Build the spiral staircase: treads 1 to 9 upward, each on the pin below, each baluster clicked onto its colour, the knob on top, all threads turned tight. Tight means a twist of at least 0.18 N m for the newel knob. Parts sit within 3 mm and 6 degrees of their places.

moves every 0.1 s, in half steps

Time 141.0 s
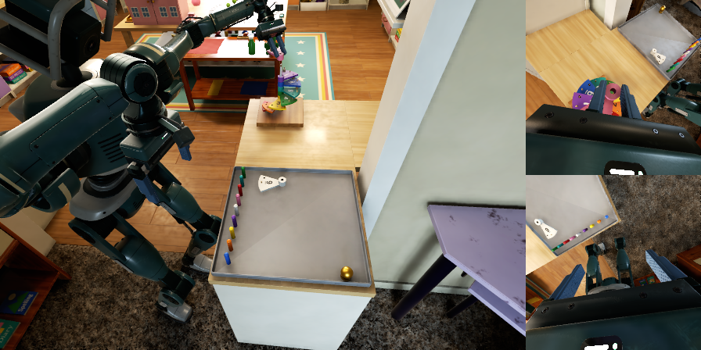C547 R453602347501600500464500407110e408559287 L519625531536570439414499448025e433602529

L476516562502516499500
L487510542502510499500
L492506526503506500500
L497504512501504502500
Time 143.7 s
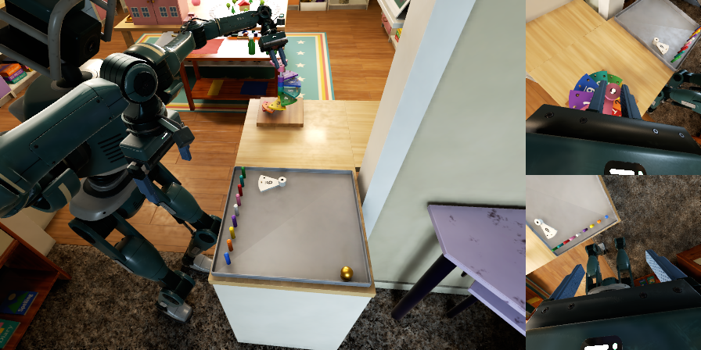C547 R453602347501600500464500407110e408559287 L520639530533571437411500454025e436602529

L502532499
L502520499
L502512499
L502506499
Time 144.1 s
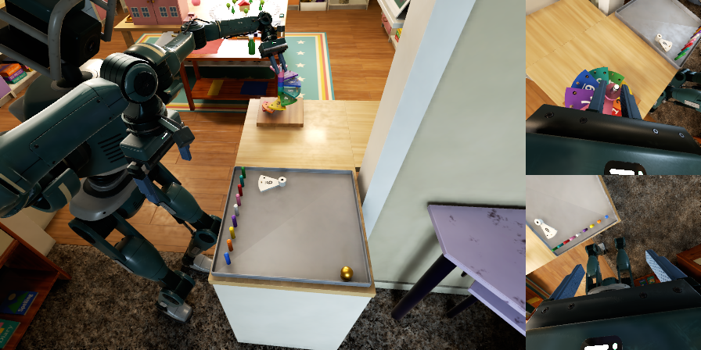C547 R453602347501600500464500407110e408559287 L520644530532571437411500454025e436602529

hold
hold
L502502499500500500514
hold
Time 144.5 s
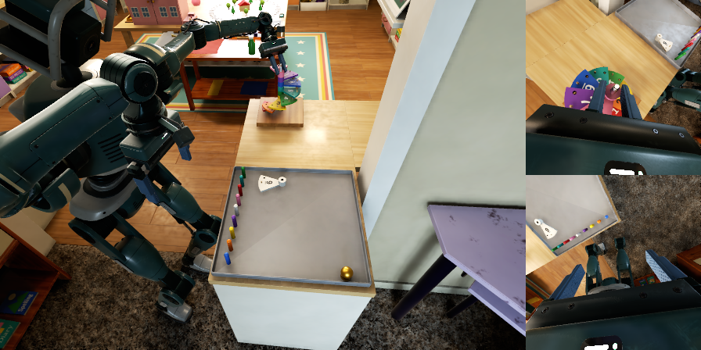C547 R453602347501600500464500407110e408559287 L520644530532571437411500454030e436602529

hold
hold
hold
hold
L496486505
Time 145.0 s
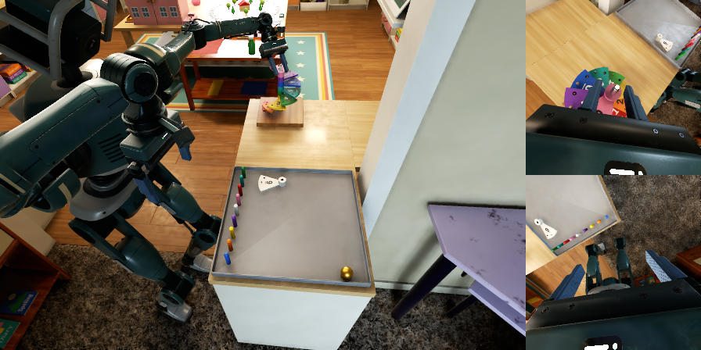C547 R453602347501600500464500407110e408559287 L520644530532571437411500454039e437602529

L494472512500500500506
L486462528
L480458540500500500509
L479460543
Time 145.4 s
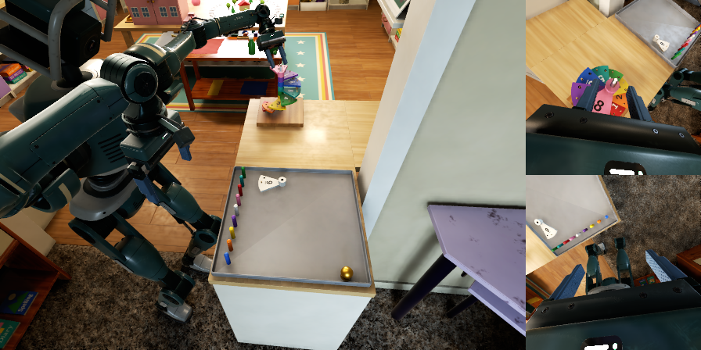C547 R453602347501600500464500407110e408559287 L518638534533571437411500454048e437601528

L483466538
L489476526
L492486516
hold
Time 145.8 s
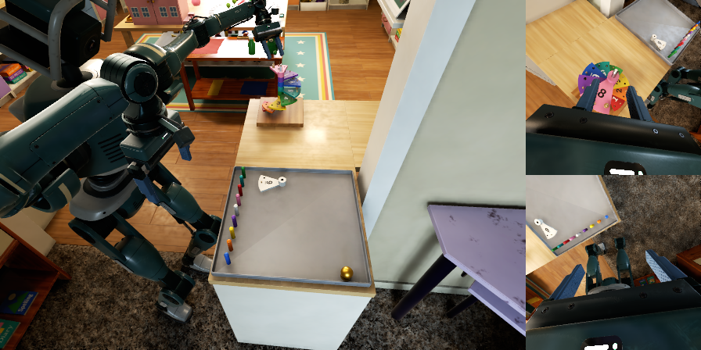C547 R453602347501600500464500407110e408559287 L515632541533571437411500454049e439600528

L498498501
hold
hold
hold
R500490500e500490500 L500492500e500494500
